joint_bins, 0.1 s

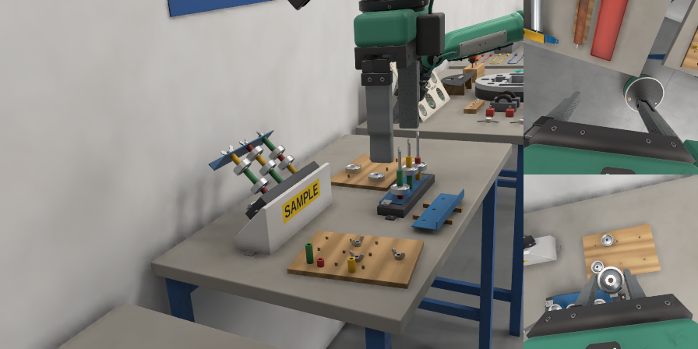R joints 98 73 -107 100 -108 57 41, 640 -490 197, 47 -5 -88, -12 -99 0, 48. L joints 23 111 -6 103 113 -103 10, 392 579 453, 0 0 -100, 0 -100 0, 110. Torso joints 724. Base. Camera 264 1134 611, 43 -84 -32, -90 -43 -10

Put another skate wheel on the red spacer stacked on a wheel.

128 134 130 145 121 134 139 89 128 128 128 128 128 128 128 255 128 128 128 128
